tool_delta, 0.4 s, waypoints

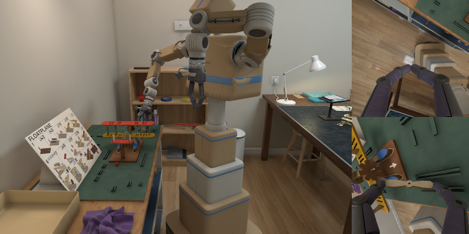R -217 587 1586, -20 82 -53, 37 56 74, 95, tips 0 -58 147, 0 53 147. L 77 280 994, 0 100 0, -48 0 88, 0, tips 0 9 145, 0 -5 146. Base. Camera 667, 0 31 95, 100 1 0

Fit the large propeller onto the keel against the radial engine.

R510475500546530512485t500513501i500481500 L500500500500500500501t500498499i500504498 B500500500
